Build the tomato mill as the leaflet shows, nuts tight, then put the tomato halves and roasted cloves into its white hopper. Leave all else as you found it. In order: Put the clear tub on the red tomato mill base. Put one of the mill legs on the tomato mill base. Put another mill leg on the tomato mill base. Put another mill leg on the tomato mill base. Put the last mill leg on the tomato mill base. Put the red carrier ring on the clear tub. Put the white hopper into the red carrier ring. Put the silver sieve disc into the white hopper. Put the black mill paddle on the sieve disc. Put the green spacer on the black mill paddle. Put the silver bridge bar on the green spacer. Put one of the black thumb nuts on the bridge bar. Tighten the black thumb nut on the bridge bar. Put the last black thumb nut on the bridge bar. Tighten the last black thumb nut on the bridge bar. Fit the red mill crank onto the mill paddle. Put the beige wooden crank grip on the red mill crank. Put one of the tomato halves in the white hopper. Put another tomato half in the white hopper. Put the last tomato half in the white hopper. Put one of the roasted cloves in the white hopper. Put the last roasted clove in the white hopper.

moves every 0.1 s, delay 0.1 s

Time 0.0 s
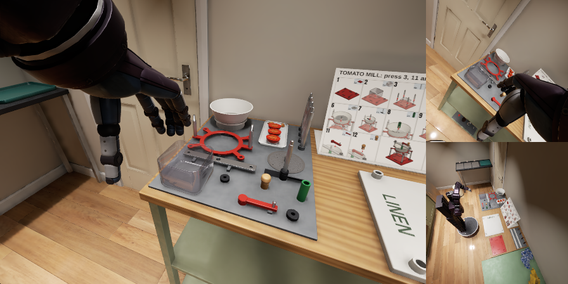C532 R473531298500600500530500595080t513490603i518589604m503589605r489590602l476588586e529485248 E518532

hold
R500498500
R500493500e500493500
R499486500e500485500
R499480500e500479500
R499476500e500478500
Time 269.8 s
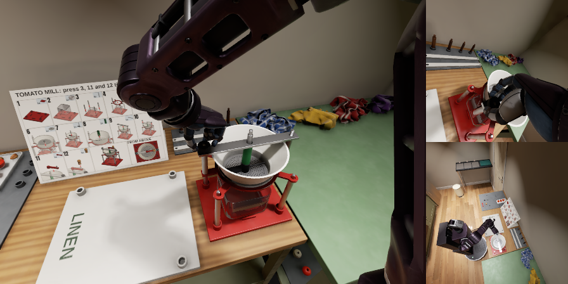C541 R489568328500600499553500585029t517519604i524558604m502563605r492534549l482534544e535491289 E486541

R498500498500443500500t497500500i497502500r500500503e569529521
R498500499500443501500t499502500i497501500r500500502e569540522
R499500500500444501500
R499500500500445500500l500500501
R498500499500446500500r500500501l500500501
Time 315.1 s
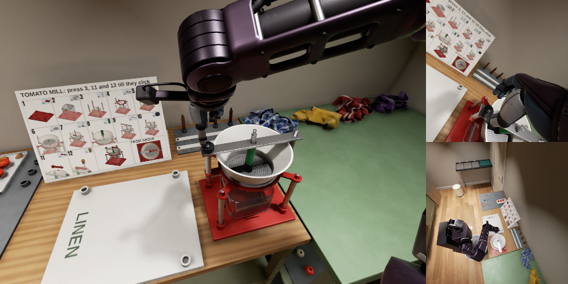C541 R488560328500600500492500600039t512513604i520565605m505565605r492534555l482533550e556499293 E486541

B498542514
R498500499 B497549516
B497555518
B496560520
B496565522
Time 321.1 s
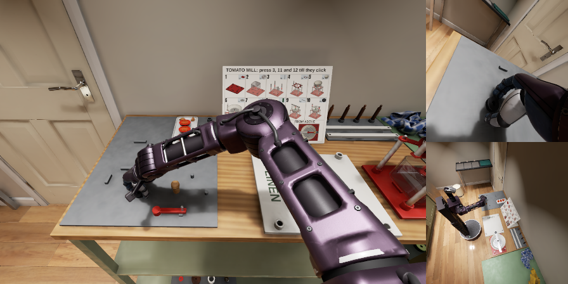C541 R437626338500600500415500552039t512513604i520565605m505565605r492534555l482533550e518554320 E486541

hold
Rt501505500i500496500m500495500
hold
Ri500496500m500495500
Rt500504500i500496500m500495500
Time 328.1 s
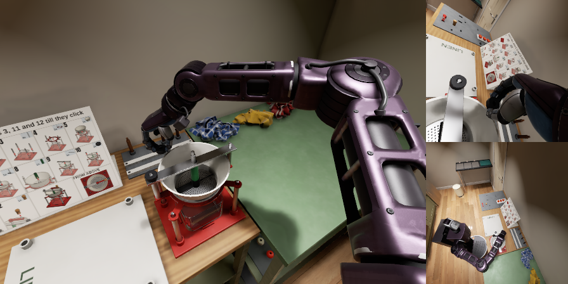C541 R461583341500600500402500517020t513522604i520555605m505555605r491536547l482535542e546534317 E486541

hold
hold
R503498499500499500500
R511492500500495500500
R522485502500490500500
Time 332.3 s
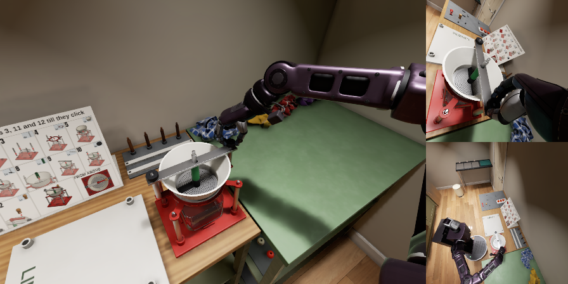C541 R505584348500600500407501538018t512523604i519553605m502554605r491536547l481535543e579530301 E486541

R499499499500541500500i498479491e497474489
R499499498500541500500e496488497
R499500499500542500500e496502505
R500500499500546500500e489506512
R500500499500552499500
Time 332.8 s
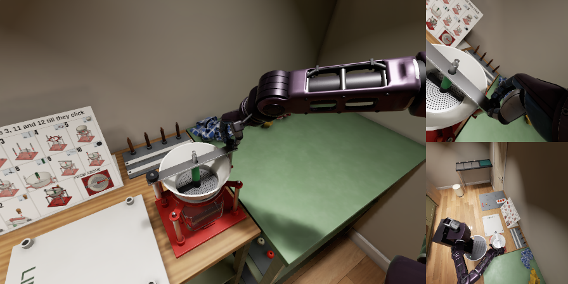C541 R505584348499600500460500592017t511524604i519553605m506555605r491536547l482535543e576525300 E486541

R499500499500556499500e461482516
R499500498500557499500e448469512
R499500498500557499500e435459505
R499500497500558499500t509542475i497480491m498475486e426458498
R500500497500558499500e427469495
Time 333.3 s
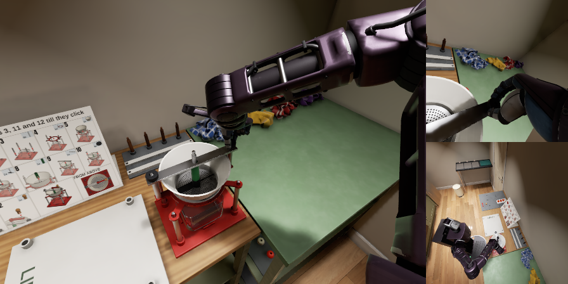C541 R505584348499600500558501582018t511524604i518553605m506555605r491536547l482535543e548509304 E486541

R500499497499558499500e436486497
R499499497499545499500t501524491i503487496m501487494
R498499498500521499500t493499500i503497500m502501500e480502501
R499499498500493499500t492497500i503501500m502504501
R499499499500466500500t493496500i501503500m501506501
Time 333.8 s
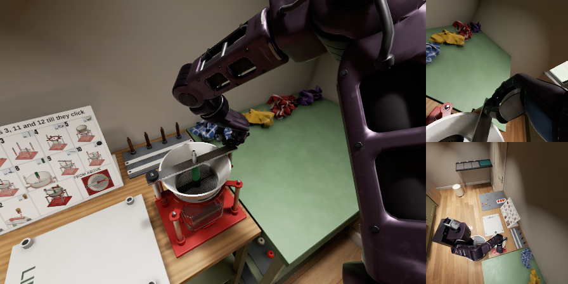C541 R506583348500600501592500540021t515521605i517555605m505555605r491536547l482535543e530505303 E486541

R499500498499450500500t496493499i501507500m501508500r500500501l500500501
R500500497499444500500t497495500i502507500m501507500r500500503l500500503e554504496
R499500497500443500500t499497500i502503500m500503500r500499504l500499503e571525503
R499500498500442500500t501501500r500498506l501498505e579544505
R499499500500443500500t501502500l501498503e575557502
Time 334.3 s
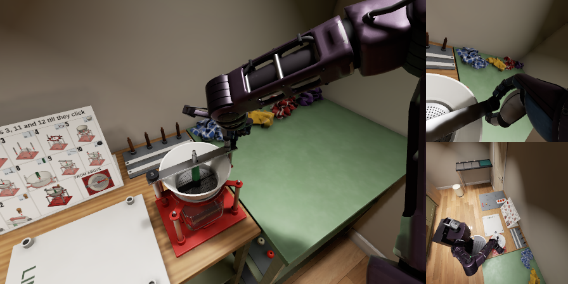C541 R505584348500600499518501598033t511516604i520562605m505562606r491535551l482534546e560513303 E486541

R500499500500444501500e562555495
R500500500501446501500r500500502l500500501
R500499499501449500500l500500502
R499499499501452500500
R499499500500453501500e510525501
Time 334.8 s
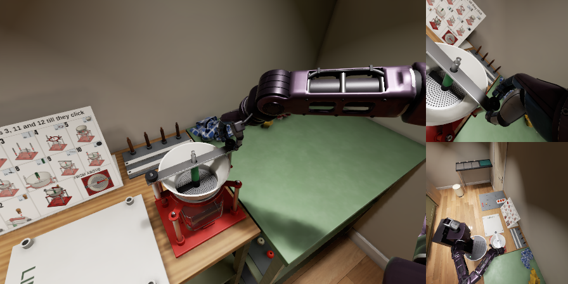C541 R505584347501600500436501577031t512517604i520561605m505562606r491534555l482533550e579529300 E486541

R500500501500453501500e504533508
R500501501499451500500
R500501500499446500500t500502500i500498500m500497499
R498500499500443500500t500504500i500496500m500494499
R498500498500444500500t500504500i500496500e466502522
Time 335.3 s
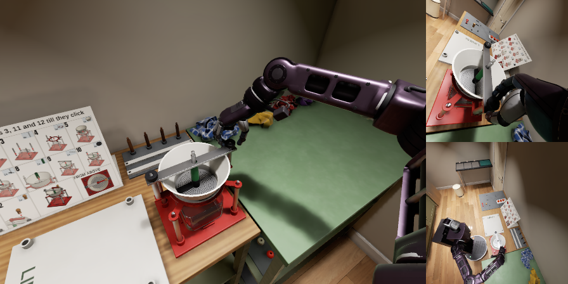C541 R506584348500600500401500485028t512519604i520559605m505559605r491534555l482533550e574543308 E486541

R498499498500460500500t500504500i500496500m500495500
R499498499500482500500t500504500i500496500m500501500e486495507
R500499499500512499500t500499500i500496500
R500500498501538499500t500502500i500499500m500499500e527491482
R500500498501552500500t502520494i499491497m500489497r500500499l500500499
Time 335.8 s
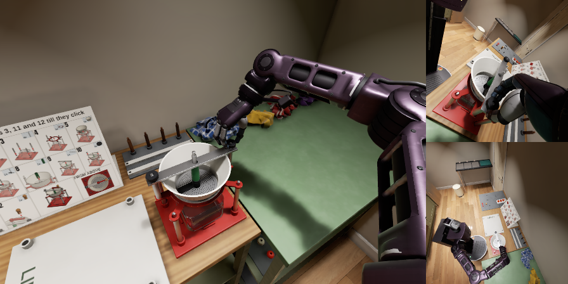C541 R506584348500600500406500466024t512520605i520556606m505558605r491534555l482533550e569542311 E486541

R500499499500556500500t504535485i497484494m499482493r500500497l501500498
R499499500500554501500t506542475i496478490m499477488e519481479
R499499500501549501500t506540476l501500498
R499499499501547500500t505540476i499476489m500476487r500500498l501500498
R499499499500546500500i504474489m501478489r500500498e498493499
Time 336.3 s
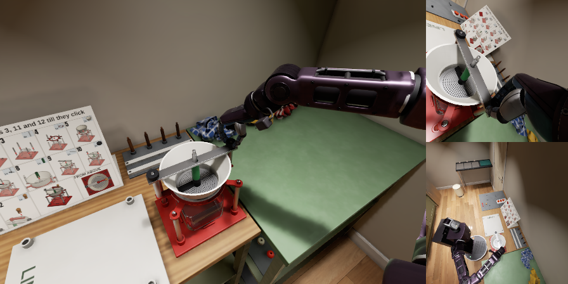C541 R506584348501600500422501563016t518526603i513555605m503554604r491534552l483533548e580531300 E486541

R499498499500548501500t499539477m501479489r500500498l500500498e493500506
R499499499500551500500t498539476i500476489r500500498l500500498
R498499498500555499500e468481516
R498499498500556500500i498477490r500501498l500500498e454464513
R499499498500557500500e440451507
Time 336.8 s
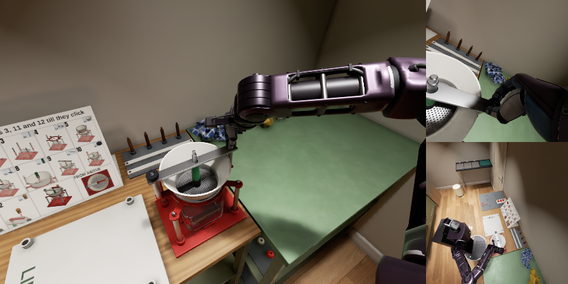C541 R505584348500600499495501600017t515525604i517554605m505555605r491534550l482533545e573528304 E486541

R500499498500558499500e430449500
R500500498500558498500i497481491m498476487r500501498l500501499e424457494
R501499498500558499500e427471492
R502499497500557500500t506535482i496486494m498477489e438487496
R501499496500538500500t502516495i498495499m499490497r500500501
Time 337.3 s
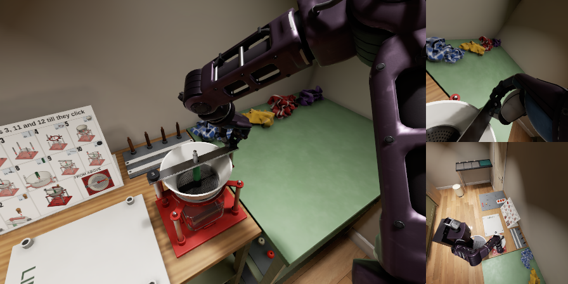C541 R506584348500600501589500545016t509525603i522550604m505557605r492536547l482534543e533505303 E486541

R501499496t500499500i500502501m501500500l500499501
R501499495499485500500t499497500i501503500m504503500
R500500496499460500500t499496500i500505500m502505500e523490491
R500500497499446500500t500494500i500508500m501508500r500500502l500500501e541495493
R499500497499443500500t501495500i498508500m500503500l501500503e561511500
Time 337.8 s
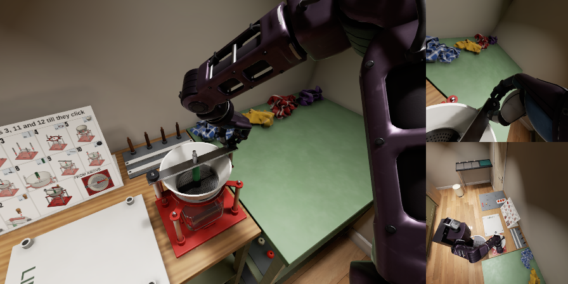C541 R506584348500600500568500573027t510520604i522557605m506562606r492535549l481533544e539503301 E486541

R498501498499442500500t502497500m499500499r500498503l501499503e575532505
R498501499500443501500t502500500i498501500r500498503e578548504
R499500500500443501500m499498500r500499504l500500503e572557500
R500499499500444500500e559552493
R500499499501446500500r500500502l500501502
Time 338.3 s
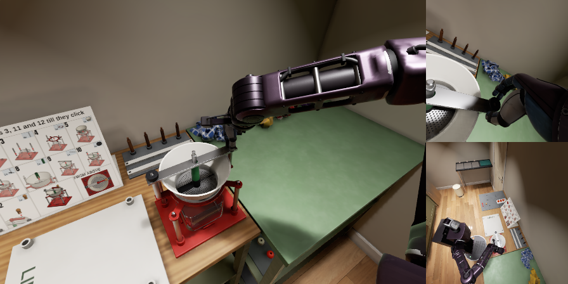C541 R505584348500600499481501598031t512517604i520561605m505562605r492534554l482532548e568520303 E486541

R499499499501450501500r500500501
R498499500500451501500r500500501
R499500500500452501500l500500501e509531504
R500500501500453501500e502535510
R501500500499450500500
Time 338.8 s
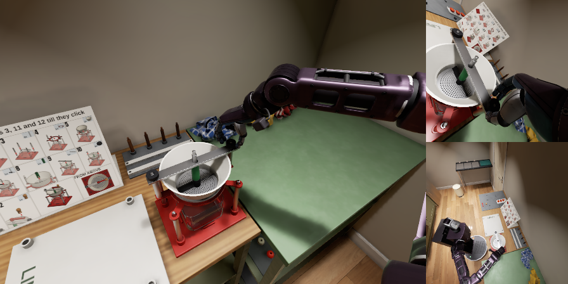C541 R506584348501600500408501538031t512517604i520561605m505561605r492534555l482533550e581539302 E486541

R499499499500446500500t501504501i500496501m500495500
R497500499500443501500e470508523
R498500499500447501500t501504500i500496500m500495500e465500523
R498499499500466500500t500505500i500493500m500495500e475496514
R499499499500487500500t500501500m500495500
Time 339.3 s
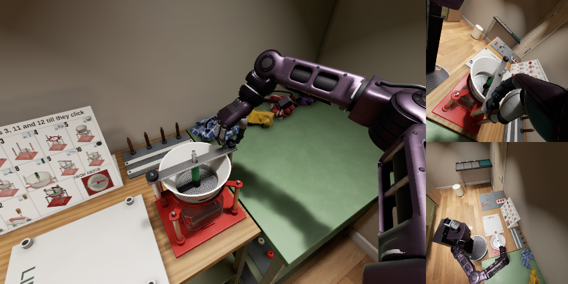C541 R505584348499600500411499455024t513520605i520557606m505556605r492534555l482533550e570543311 E486541

Ri500494500m500494500
Rt500511497i500495498m500496498
Rt502529489i498488495m500488494r500500498l501500498
Rt505543477i497481491m499481489
Rt505545473i496478489m499478487r500500497
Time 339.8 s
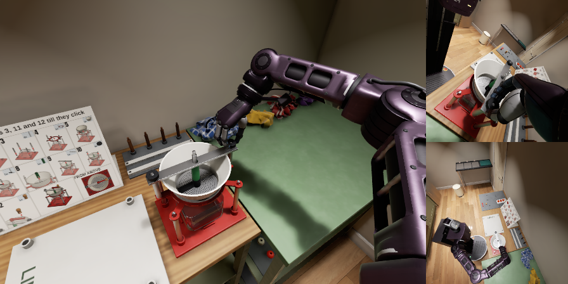C541 R506584348499600500413499450018t514522604i520553605m506554605r492534554l482533549e567543312 E486541

Rt505544474i496477489m498477487l501500498
R499499499500512499500r500500498e509495494
R499499499500534499500i494479490r500500498l500500498
R499499498501551499500r500500498l500500498
R500499498501556500500e531486474
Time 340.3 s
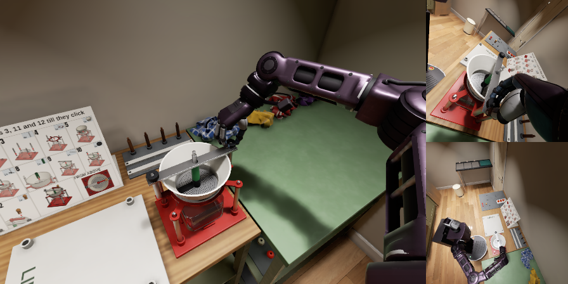C541 R506584348501600500400501491017t515523604i519553605m505553605r492534551l482533546e575540307 E486541

R500499499501553501500i498477490r500500498l500500498
R499499499500550501500
R499499499500546501500
R499500498500546500500t504543474r500501498l500501499e499490497
R499500498500547499500e493497505
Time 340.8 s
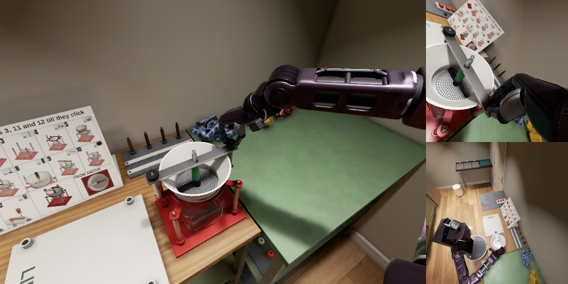C541 R505584348500600500432500573017t515524604i517553605m504554605r492534549l482533544e580532300 E486541

R500500499500550499500
R500500499501554499500e471481514
R499500498501556499500e457467514
R499500498500557499500t503542475i499476489m499476486r500501499l500501499e443455509
R499500497500558499500e431450502
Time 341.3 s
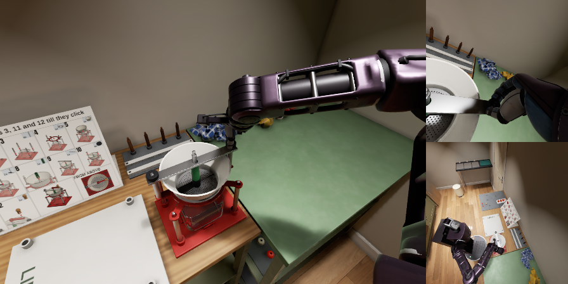C541 R505584348499600500521501598017t515524604i518553605m505554605r492535548l482534544e563519305 E486541

R500500497500558498500e425454496
R500500497499557498500e424465492
R500499498500557499500t504541476i498478490m498476487r499501500e435484496
R499499497500543499500t501522492i499489496m499488495
R499499497500520499500t500499500i501500500m499500500r500499500
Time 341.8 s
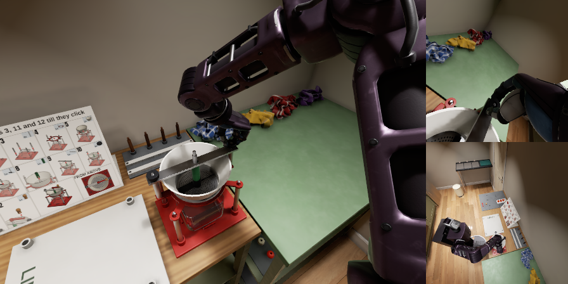C541 R506584348500600500593500537018t514523604i517554605m505554605r491536547l482535543e531505304 E486541

R500500497500491500500t500498500i501502500m500502500r501499500e502496497
R499500497500464500500t500496500i500504500m501504500
R499499497499448499500t499494500i500508500m501508500r500500502l500499502
R499500498499443499500t498494500i501508500m500508500r500499503l500499503e556508498
R499500499500443500500t498497500i501505500m500504500r499499506l501498503e573529504
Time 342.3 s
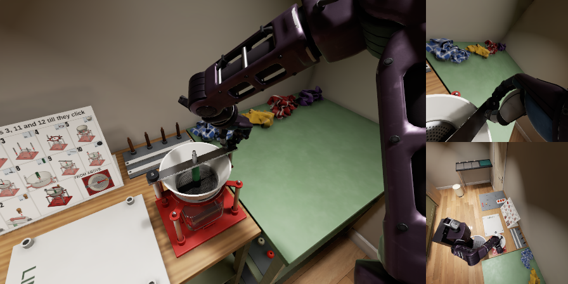C541 R506584348500600500563500578029t514518604i519560606m506560606r492535548l482534544e538503302 E486541

R499500500500443501500t499500500i501500500m500500499l501499504e579546505
R500499500500444501500t499502500l500500503e573557501
R500499500501444500500m500498500r500500502l500500503e561554494
R500500500501447500500t500501500r500500502
R500500499500450500500
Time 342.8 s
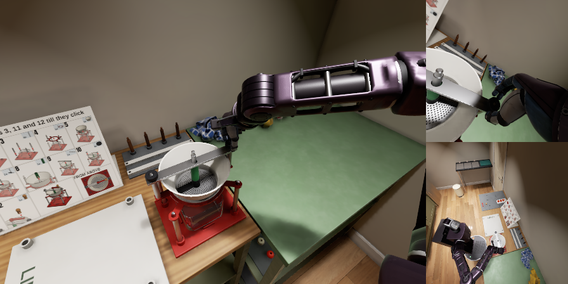C541 R505584347501600500465500594032t512517604i520561606m506562605r491534554l482533549e573525302 E486541

R500500500500453501500l500500501
R499499501500453501500e510527502
R500500501500453500500e502531509
R500501500499450500500
R499501499499446500500t500503500i500496500m500496500
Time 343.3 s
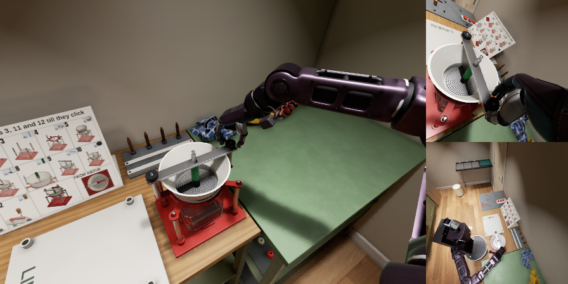C541 R506584348501600500406501533031t513517604i520561606m506561606r491534555l482533550e581538302 E486541

R498500499500444500500t500505500i500494500m500494500
R498500499500445501500i500494500e465504524
R499499499500461501500t500504500i500494500m500494500e472495516
R499499499t500499500i500494500m500499500
R500500498500514499500t499505499i499497499m500497499
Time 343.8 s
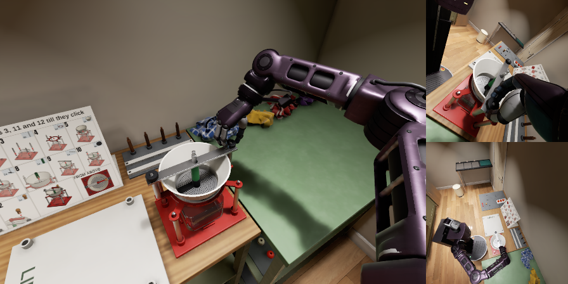C541 R506583348499600500413499451023t514520605i520555606m506555606r491534555l482533550e568542312 E486541

R500500498500540498500t501524492i498489496m499489495r500500499l501500499e528491481
R501500499500554499500t504540481i497482492m499482490r500500497l501500498
R500499499501557500500t507544474i496478489m499477487
R499499499501553500500t507542475l501500498e518481480
R499499499501549501500t507542475i494478490m498475487r500500498l500500498
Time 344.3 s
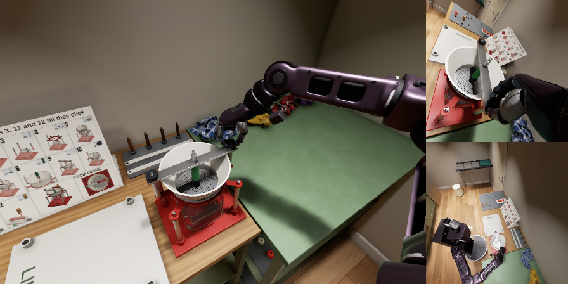C541 R505584348501600500406501535014t513525604i525548603m504555605r492534553l482533548e580536302 E486541

R499499499500547501500i491484493m500474486r500500498
R499499499500546500500i492486494m501473485r500500498l500500498e498495500
R499499501500547500500t506538477i493483492r500500498
R500499501500551500500
R499499500500554500500m500472484r500501498l500501498e468481515
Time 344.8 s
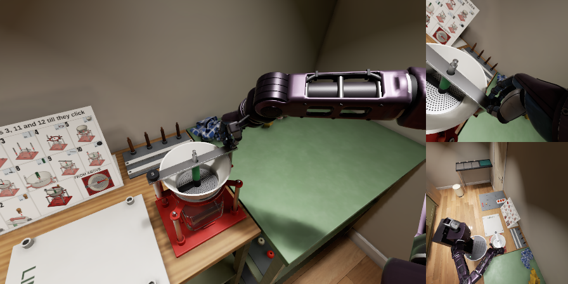C541 R506584348500600500467500594012t516527603i526547604m504556606r492534550l482533545e576530302 E486541

R498500499500557500500e453464513
R499500499500557500500e441452507
R500500499500558500500e431450500
R500500498500557500500i491483491m499472483r500501499l500501499e427459494
R501500498500557499500e426469491
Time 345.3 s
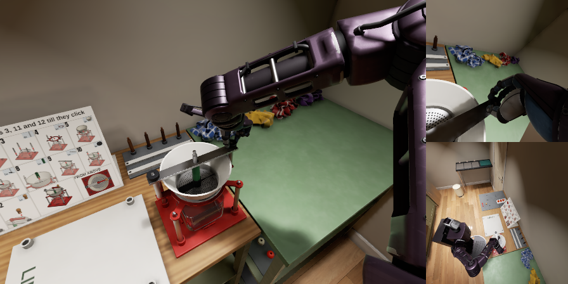C541 R506584348500600500557500582012t516527603i526547604m504556606r492534548l482534544e553513306 E486541

R501499498500554500500t502533483i491484492m500476488e439486495
R501499496500536500500t500513496i499493498m500491497
R501499496500511500500t499499500i503499499m501501500r500499501l500499501
R501499497500481500500t499497500i501504500m501503500
R500500497499457501500t499496500i502505500m500506500
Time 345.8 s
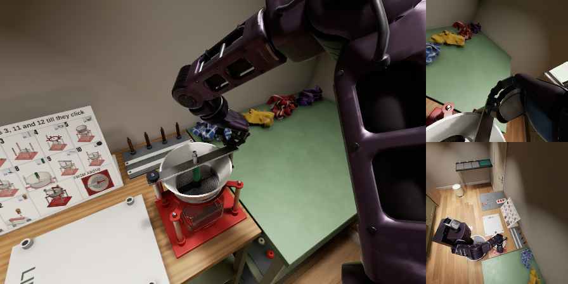C541 R506584348501600501590499544016t518524604i525548604m504557606r492534548l482534544e531504302 E486541

R500500497499446501500t496492500i501513501m500509500r500500503l501499502e546497493
R499500497499442500500t494493500i496513501m501506499r500500503l501498503e562512499
R498500498499441501500t495495500i494510501m501500499l501499504e576532504
R498501499500441501500t498499501i496503501r500500502e580549504
R498500500501442501500i497499500l500500502e572558499
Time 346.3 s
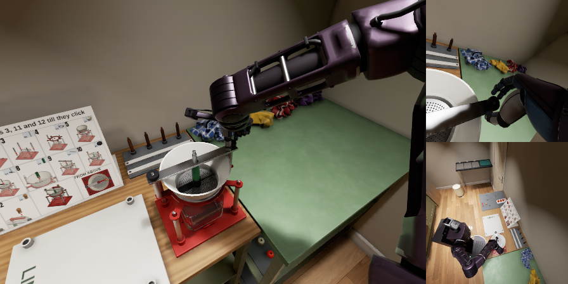C541 R506584348501600499511501599034t513516604i522562605m505563605r492534552l482533548e562514303 E486541

R499499499501443501500r500500502l500500502e557552493
R500498499500447501500t500501500
R499498499501450501500i499500500r500500502
R498499500501451501500l500500501e516525497
R499499501501452501500e510534504
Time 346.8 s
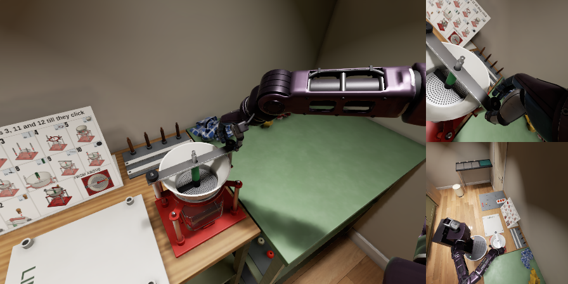C541 R505584348502600499425502566031t513517605i520561605m505562605r492534554l482533550e580532300 E486541

R500499501500452502500r500500501
R500499500500448501500
R499499500500445501500t500505500i500496500m500496500
R498500499500443501500
R498500499500448501500t500505500i500496500m500496500e466502522
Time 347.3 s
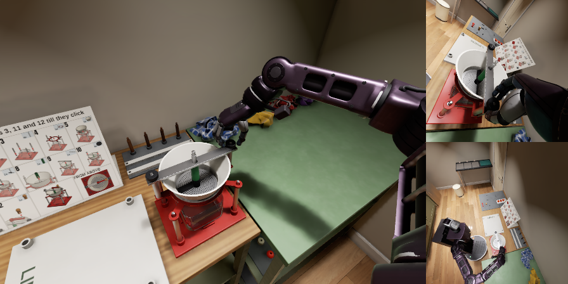C541 R506584348500600500401500487028t513519605i520559605m505560605r492534555l482533550e576542306 E486541

R498499499500468500500t499500500i500496500m500496500
R499499499501488500500i500496500m500496500e491495504
Rt499501499i500496500m500496500
Ri500498500m500495500
Ri500501500m500495500
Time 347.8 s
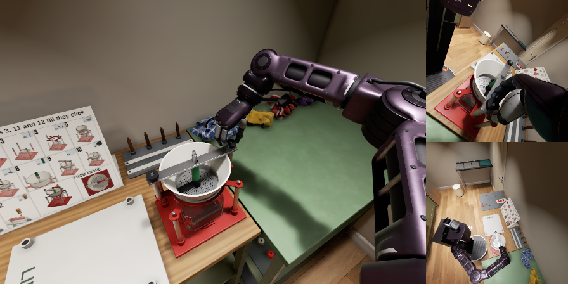C541 R505584348499600500414499450023t512519605i520555605m505554605r492534555l482533550e567542312 E486541

Rt501513497i499495498m500496498
Rt503530489i498486495m500488494r500500498l500500498
R500499499t504535485i498484494m499486492l501500498
R500499499t504533486m499485492r500500498
Ri498483494m499484492r500500498l501501498
Rt505533485i497482493r500500498
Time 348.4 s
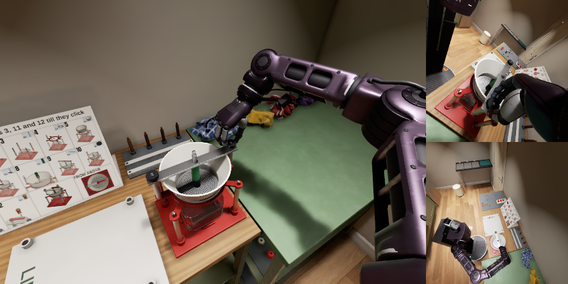C541 R506584348499600500413500450018t512523604i521554605m503552604r492534553l483533547e567542312 E486541

Rt505534484r500500498l500500498
Ri497481493r500500498l500500498
Rt505535483i497480492m501484492r500500498
R500499499500515499500t506536482m501483491r500500498l500500498
R500499498500537499500t506537481i496479491r500500498e526492483
R500499498501551500500i499478491r500500498l500501498
R500499498501556501500t505541477i500475489m505484490r499501498
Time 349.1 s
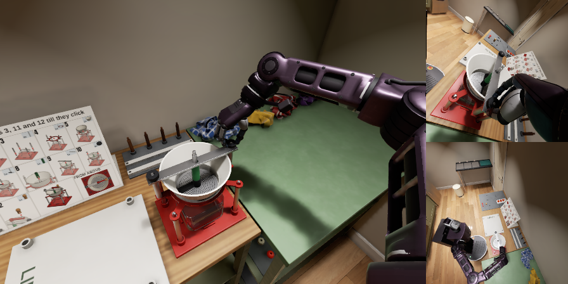C541 R506584348501600500400501492016t513523604i517555605m500550604r492534549l482533544e575540306 E486541

R499499498500555501500t504541476i499474488m504483490
R498499497500549501500t507542475i492473487m504483491l500501499e511479484
R498499497500546500500t509540476i494471486m503482490r500501499
R497499494500545500500e499492498
R497499495500547500500e494499505
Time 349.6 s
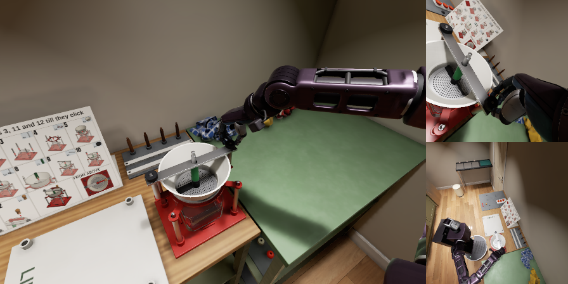C541 R506584348500600500427500568011t505528602i522554605m504549604r491535547l482535543e580532299 E486541

R498500496500551500500t515538477m500481489r500501500
R497500496500555500500e469481515
R496500497500556500500t516538477i494470485e455467515
R495500497499557500500e441454510
R494499496499556499500e431451502
